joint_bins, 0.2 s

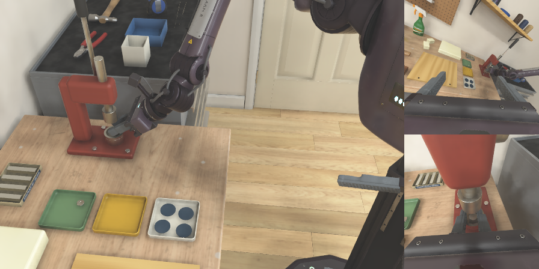R joints 19 99 -73 109 8 -47 -57, 399 -608 65, 56 -60 -57, -73 -68 0, 21. L joints 6 18 10 144 -84 -12 -86, 388 31 330, 43 -86 -27, -74 -51 44, 110. Torso joints 823. Camera 714 154 766, -46 -58 -68, -78 63 0

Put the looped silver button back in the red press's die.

128 127 130 140 127 115 126 56 128 128 128 128 128 128 128 255 128
